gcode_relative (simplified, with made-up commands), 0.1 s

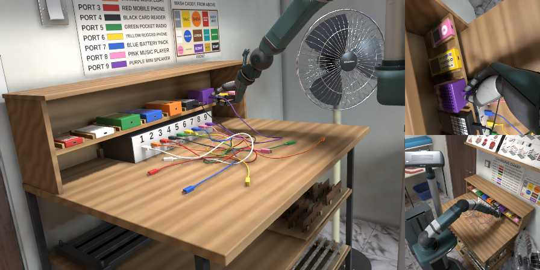R 73 789 918, -33 92 -18, 48 0 -88, 3, tips 15 36 124, 24 52 125, 7 55 125. Base. Camera -987 6 1117, 75 61 -25, 61 -79 -8

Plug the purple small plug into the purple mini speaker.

G91 G1 X0.0 Y0.0 Z0.0 A0.0 B0.0 C0.0 S0.0
M100 (thumb) 0.3 1.0 -0.7
